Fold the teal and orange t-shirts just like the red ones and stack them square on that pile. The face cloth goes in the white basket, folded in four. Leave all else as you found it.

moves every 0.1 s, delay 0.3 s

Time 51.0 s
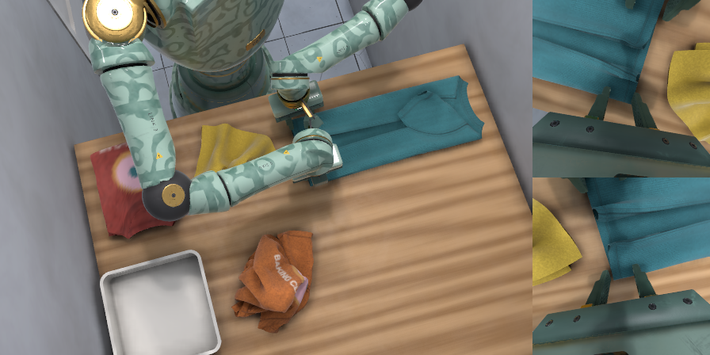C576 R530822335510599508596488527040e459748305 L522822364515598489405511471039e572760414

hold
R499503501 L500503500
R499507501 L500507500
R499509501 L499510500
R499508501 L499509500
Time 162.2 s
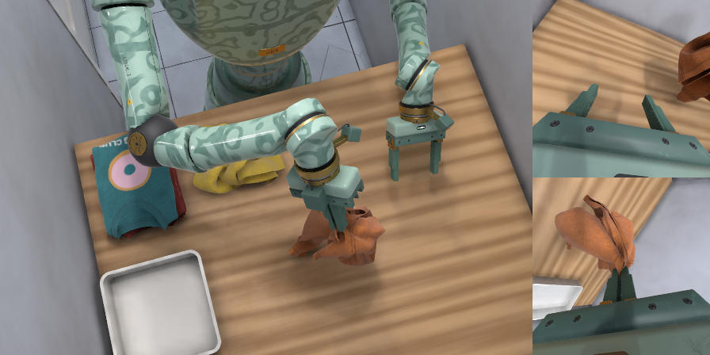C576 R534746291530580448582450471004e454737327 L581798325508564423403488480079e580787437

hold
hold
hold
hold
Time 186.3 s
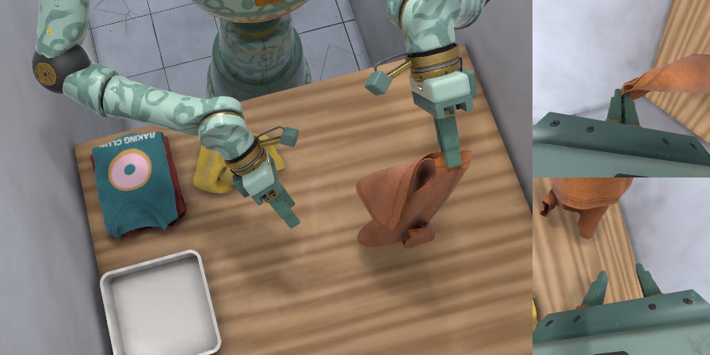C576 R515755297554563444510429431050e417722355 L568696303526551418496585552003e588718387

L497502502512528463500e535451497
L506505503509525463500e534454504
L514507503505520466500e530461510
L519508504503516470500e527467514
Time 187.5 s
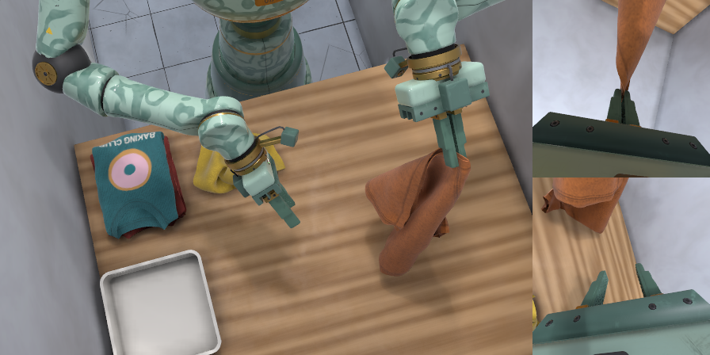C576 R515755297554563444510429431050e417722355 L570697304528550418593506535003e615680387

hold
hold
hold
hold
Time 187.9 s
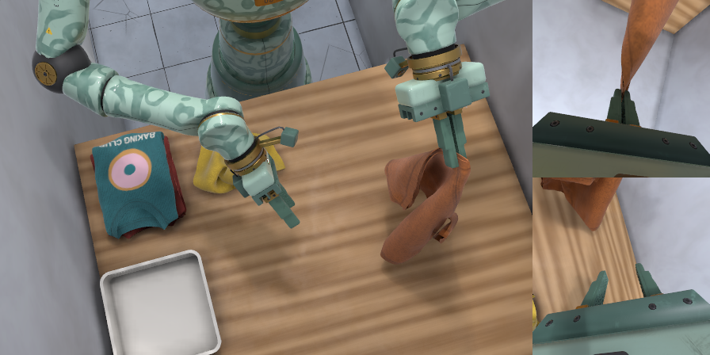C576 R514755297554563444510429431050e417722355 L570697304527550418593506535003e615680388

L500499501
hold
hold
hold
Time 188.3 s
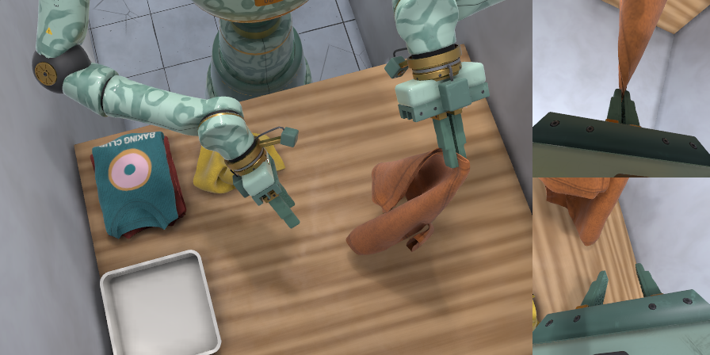C576 R514755297554563444510429431050e417722355 L570697304527550418593506535003e615680387

hold
hold
hold
hold
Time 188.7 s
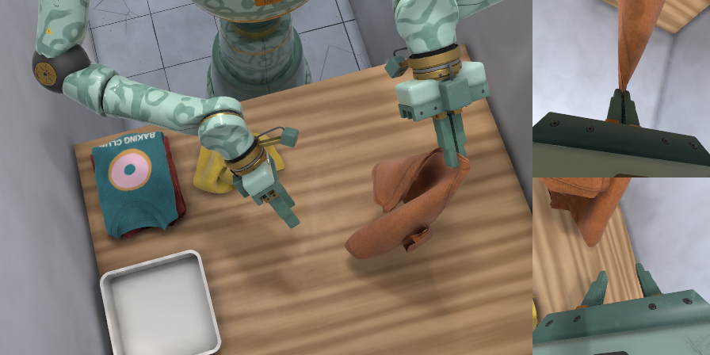C576 R514755297554563444510429431050e417722355 L570697304527550418593506535003e615680388

hold
hold
hold
hold
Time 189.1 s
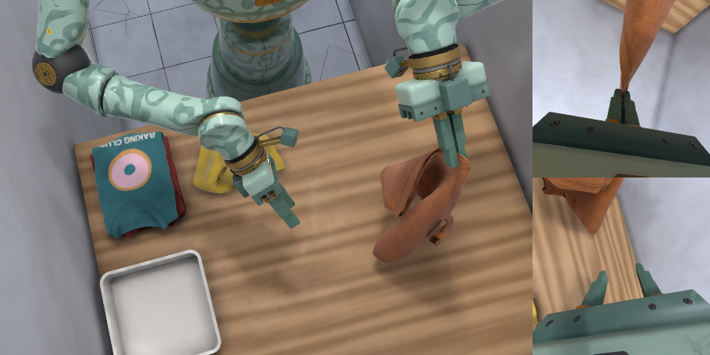C576 R514755297554563444510429431050e417722355 L570697304527550418593506535003e615680388

hold
hold
hold
hold
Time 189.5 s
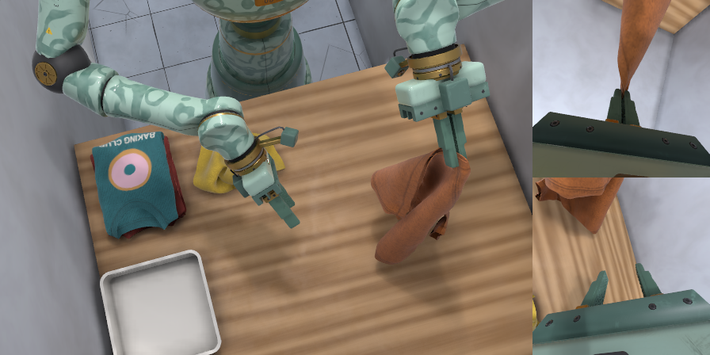C576 R514755297554563444510429431050e417722355 L570697304527550418593506535003e615680388

hold
hold
hold
hold
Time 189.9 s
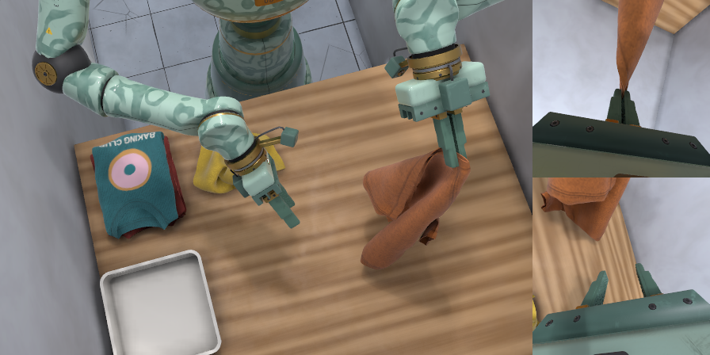C576 R514755297554563444510429431050e417722355 L570697304527550418593506535003e615680388

hold
hold
hold
hold
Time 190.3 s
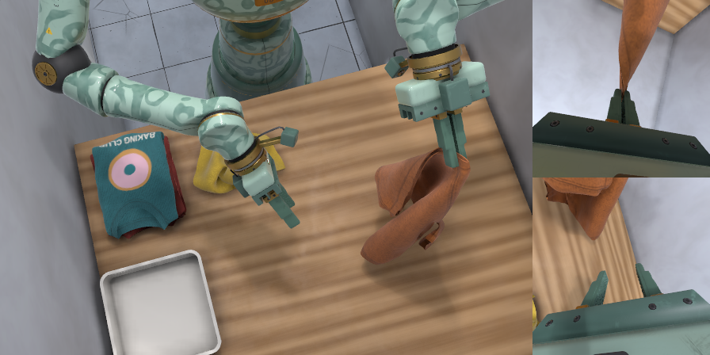C576 R514755297554563444510429431050e417722355 L570697304527550418593506535003e615680388

hold
hold
Le495520500
Le489538501
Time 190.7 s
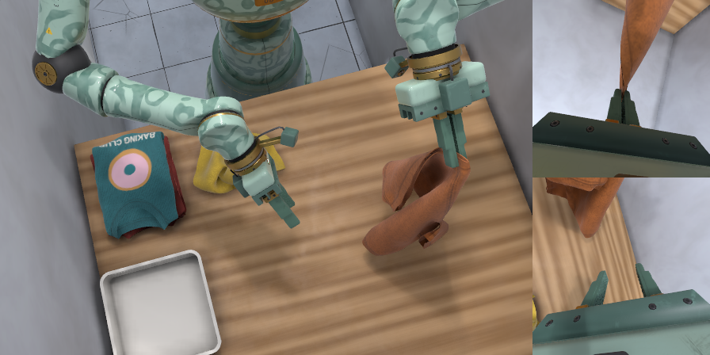C576 R514755297554563444510429431050e417722355 L570697304527550418593506535003e615680388

Le483547501
L500499500e479546501
Le474547501
Le470545502
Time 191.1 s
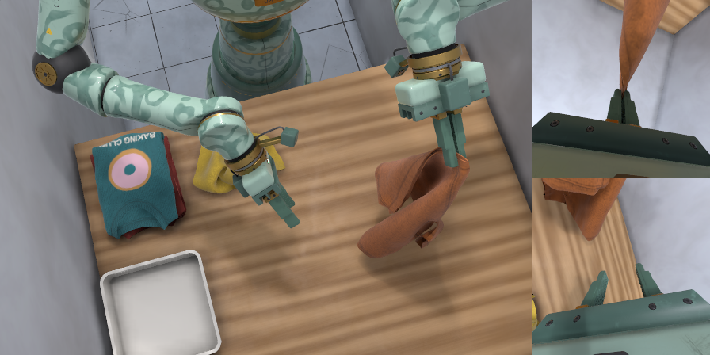C576 R514755297554563444510429431050e417722355 L569697304527551418594506535003e613687388

Le465543502
Le461540501
L499500501e457537501
Le454532501
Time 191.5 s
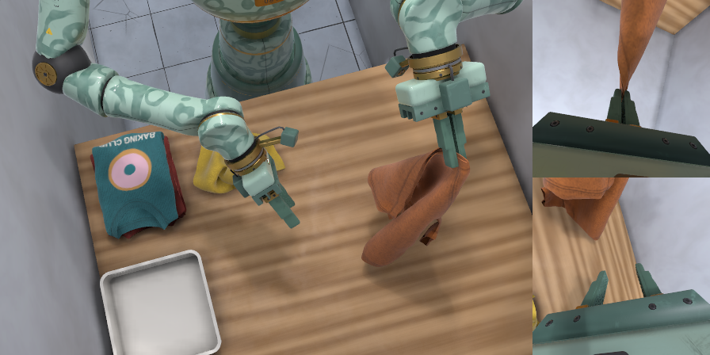C576 R514755297554563444510429431050e417722355 L570697304527551418594507535003e603706388

Le451527501
Le455520500
Le472511500
hold
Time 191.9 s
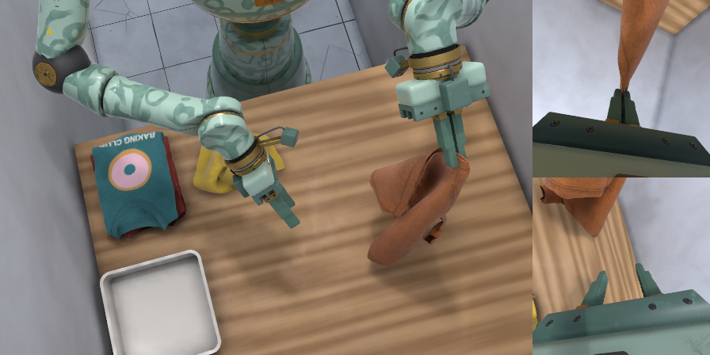C576 R515755297554563444510429431050e417722355 L570697304527551418593507535003e586721389

hold
hold
hold
hold
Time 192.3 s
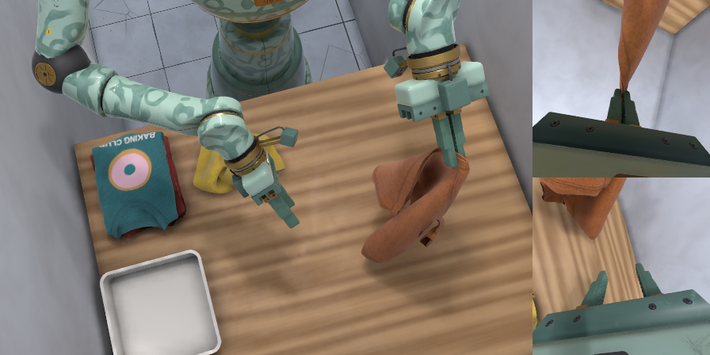C576 R514755297554563444510429431050e417722355 L570697304528550418593506536003e573726390

hold
hold
hold
hold
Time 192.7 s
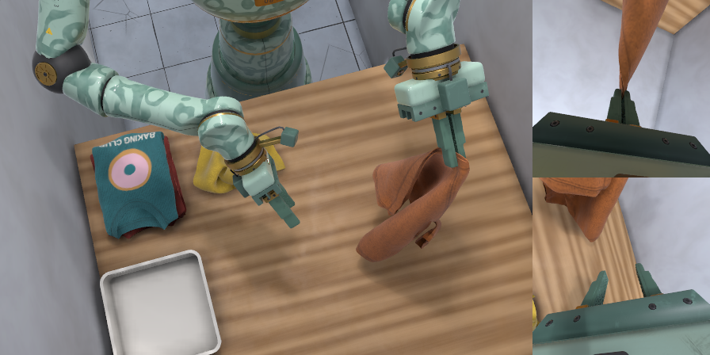C576 R514755297554563444510429431050e417722355 L570697304528550418593506535003e573726390

hold
hold
hold
hold
hold
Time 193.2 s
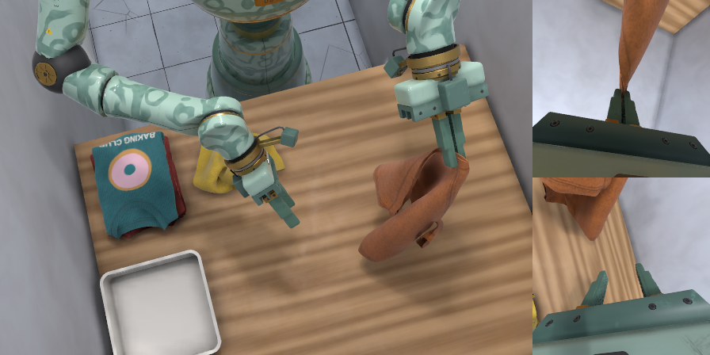C576 R514755297554563444510429431050e417722355 L570697304528550418593506535003e573726390

hold
hold
hold
hold
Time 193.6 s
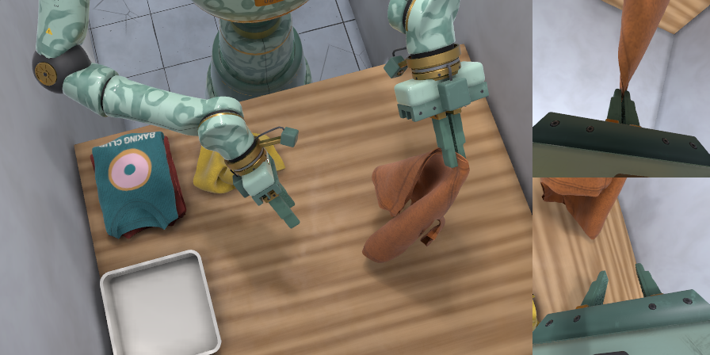C576 R514755297554563444510429431050e417722355 L570697304528550418593506535003e573726390

hold
hold
hold
hold
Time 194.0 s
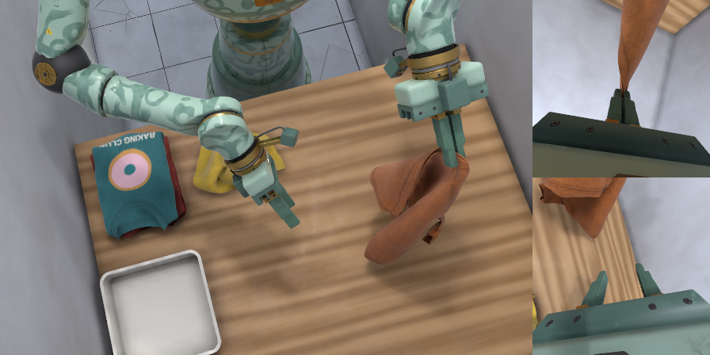C576 R514755297554563444510429431050e417722355 L570697304528550418593506535003e573726390

hold
hold
hold
hold
hold
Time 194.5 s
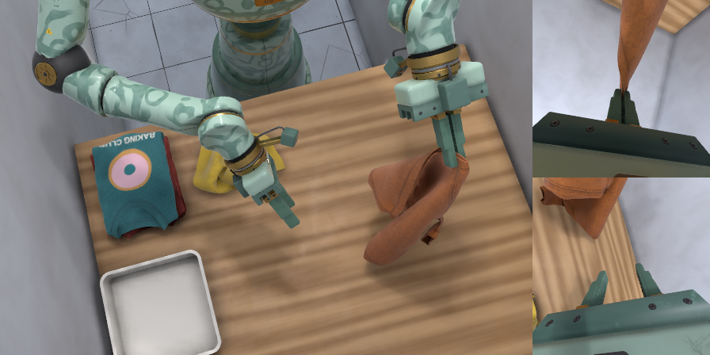C576 R514755297554563444510429431050e417722355 L570697304528550418593506535003e573726390

hold
hold
hold
hold
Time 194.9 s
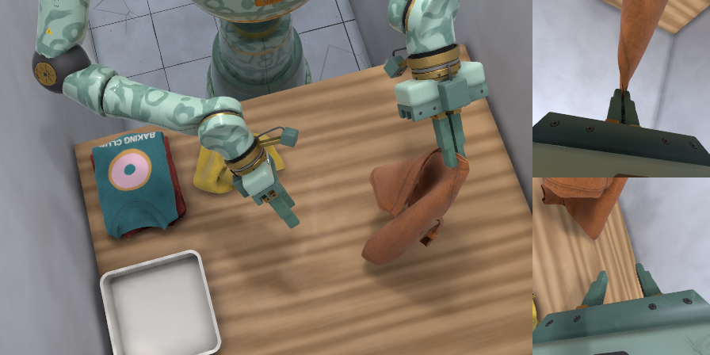C576 R514755297554563444510429431050e417722355 L570697304528550418593506535003e573726390

hold
hold
hold
hold
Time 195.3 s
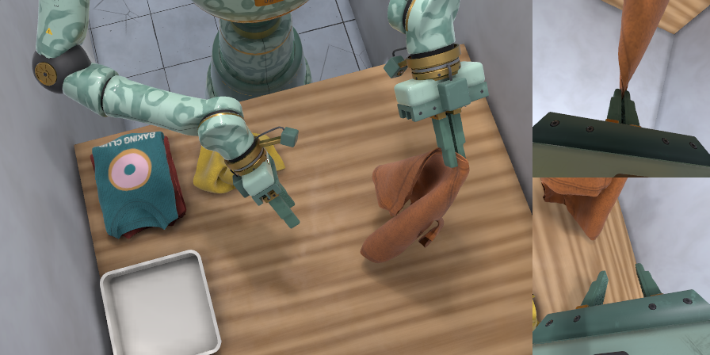C576 R514755297554563444510429431050e417722355 L570697304528550418593506535003e573726390

R501501501501500499500 L498503497501502502500
R502502502503499498500 L495507493503504504500
R503505504506497497500 L492510488504505506500
R503506505507497496500 L490512486505506508500
R503506506508497496500 L489514486506508509500
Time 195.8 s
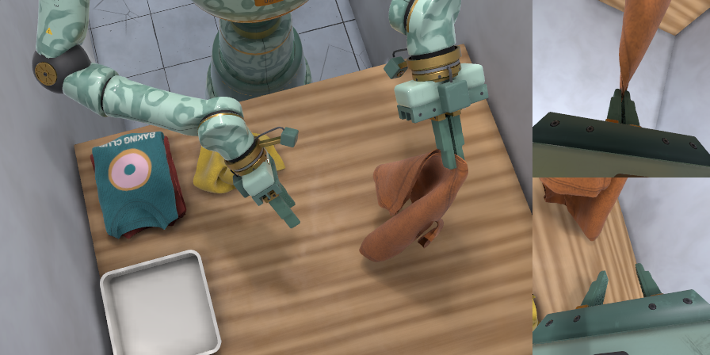C576 R515756298555563445510429430050e417722355 L569698303525552418594508534003e574726390

R503505507508496496500 L489513488506508510500
R503504507508496496500 L490511490506508510500
R503504507507496496500 L489510491506508510500
R503503507508496495500 L488510493507508509500
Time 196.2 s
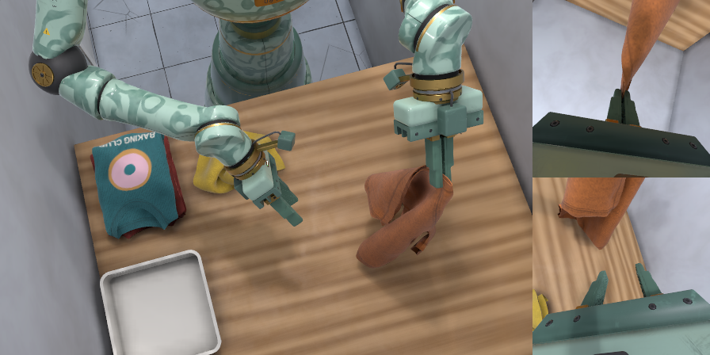C576 R516758300561565454509436423050e416721354 L565703297512560421595515526003e572725387

R502503507508496495500 L488509494506508509500e493495493
R502503507508497496500 L489508495506507510500
R502502507508497496500 L490507496506507510500
R502501507508496496500 L491506498506508509500
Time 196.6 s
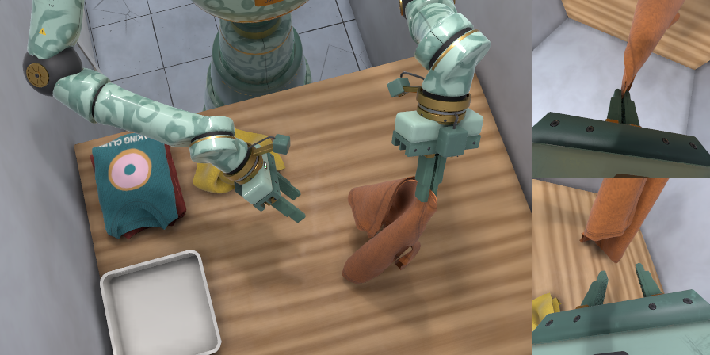C576 R518760302567565465510445417050e415719352 L560708293495568427595526517003e571722384

R502500507507496496500 L491504499506508509500
R502500507507496496500 L491503501506508509500
R502500507508496496500 L491501502506507510500
R501499508508496496500 L491501503507507510500
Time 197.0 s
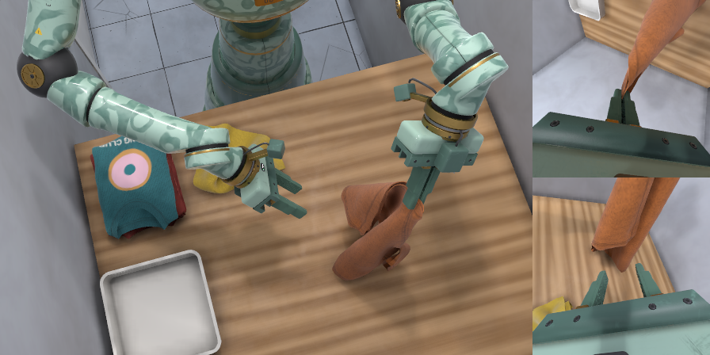C576 R519761305573564475511453412050e414716350 L556711292477573435592538510003e570720382

R501499507508496496500 L492501504507508509500
R500499507508496496500 L493500505506508509500
R500498507508497496500 L494499507506507510500
R500498507508497496500 L495498508506507510500
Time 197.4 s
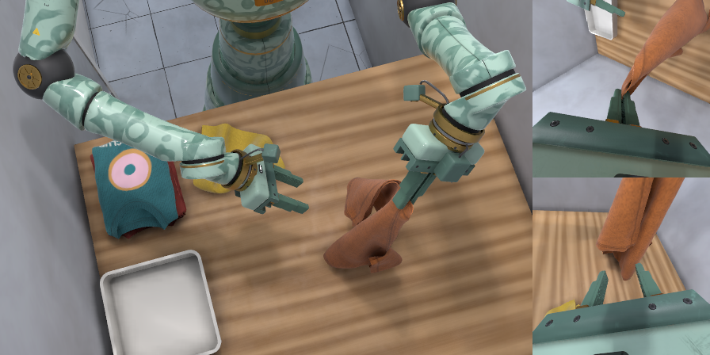C576 R519761308577562486513463408050e413714349 L552712292461574445587549505003e570717379

R500498507508496496500 L496497508506508509500
R500497507507496495500 L497496509507508509500
R499496507507496495500 L498495511507507510500
R499496507508497496500 L498493513506507510500
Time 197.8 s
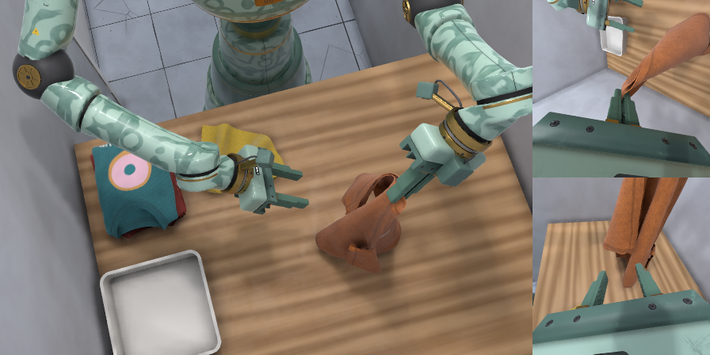C576 R519760310581558495515471405050e413714349 L550712295448573455581559501003e571715377

R500495507508497496500 L498492513506508510500
R499495507508496496500 L499492513507508510500
R499494506508496496500 L499491513507508510500
R498494505508496496500 L501490515506507510500
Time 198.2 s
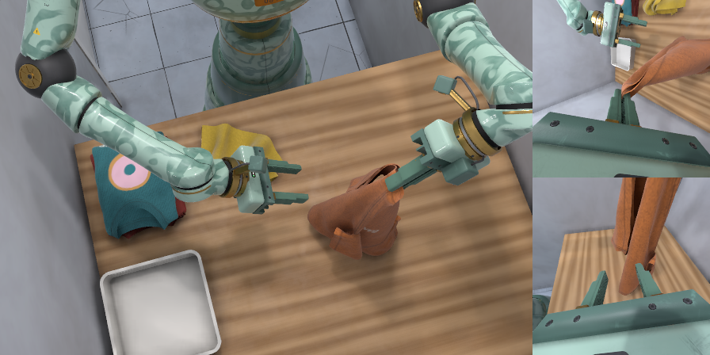C576 R519759313585552507519482404050e414715350 L549710300433568470571570499003e575712376

R498494505508496495500 L503489516506508509500
R497494506508497496500 L505488517506508509500
R497493506507497496500 L505487517506507509500
R497494504506497497500 L505489515505506508500
